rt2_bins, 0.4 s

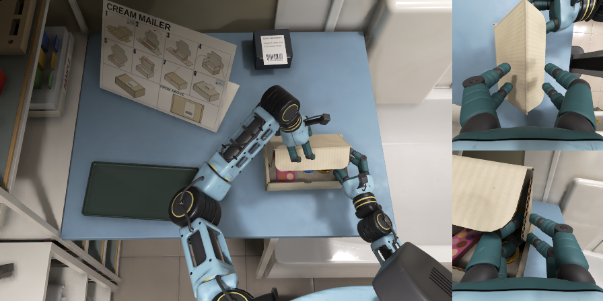R 539 -94 965, 97 21 -9, 22 -96 14, 0, tips 19 -7 130, 19 9 132, -19 4 131, -19 -11 131. L 523 42 1065, -2 -38 -93, -100 -2 4, 52, tips 19 34 131, 19 -34 131, -19 -34 131, -19 34 131. Base. Camera 12 248 2159, 41 0 -91, -1 -100 0

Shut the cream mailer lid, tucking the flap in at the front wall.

0 124 128 128 128 128 128 208 128 119 129 128 139 129 128 141 128 128 118 129 127 120 110 128 124 129 137 128 128 128 128 128 128 128 128 128 128 128 128 128 128 128
